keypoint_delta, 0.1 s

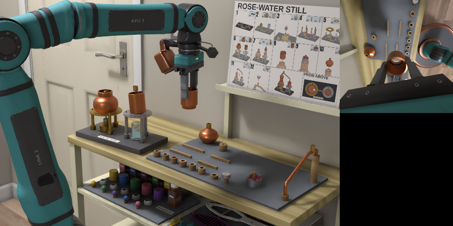R 59 379 1439, 1 100 -1, -46 0 -89, 50. Camera 598, 0 29 96, 100 0 0

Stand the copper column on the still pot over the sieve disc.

R448477540494500492504500511
